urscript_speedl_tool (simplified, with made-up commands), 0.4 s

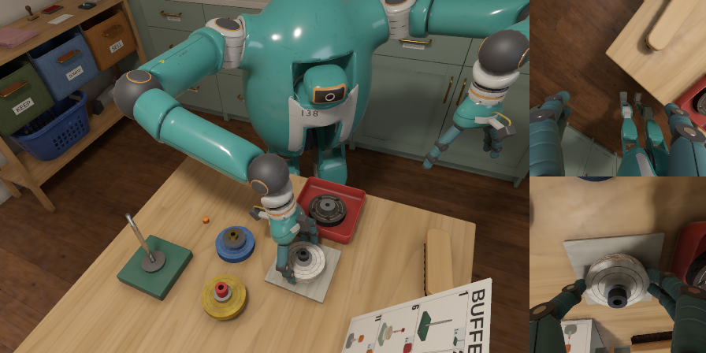R 24 655 409, 22 97 -10, 45 -1 89, 82, tips 0 -51 146, 12 46 147, -12 49 147. L 380 540 569, 0 100 0, -98 0 -22, 126, tips 0 75 145, 12 -74 147, -12 -74 147. Base. Camera 690, -6 71 71, 100 8 0

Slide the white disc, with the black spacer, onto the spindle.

right: speedl(in_tool([-0.049, 0.003, -0.207, 0.06, 0.00, 0.24]), a=5)
right: rq_move(119)
right: set_thumb([0.000, 0.000, 0.000])
right: set_index([0.000, 0.000, 0.000])
right: set_middle([0.000, 0.000, 0.000])
left: speedl(in_tool([0.000, 0.000, 0.000, 0.00, 0.00, 0.00]), a=5)
left: rq_move(0)
left: set_thumb([0.000, 0.000, 0.000])
left: set_index([0.000, 0.000, 0.000])
left: set_middle([0.000, 0.000, 0.000])
set_base([0.000, 0.000, 0.000])
